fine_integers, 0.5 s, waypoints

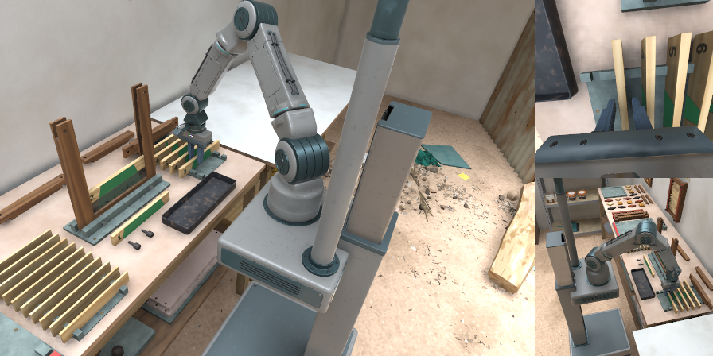R 498 -162 40, 0 0 -100, 100 -1 0, 26. Base. Camera -167 770 827, 30 -74 -60, -89 -45 10
49847,-16175,4031,-22301,-22076,39,2617,0,0,0

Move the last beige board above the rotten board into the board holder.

48056,-10362,12031,-22407,-22045,43,3617,-12,0,3
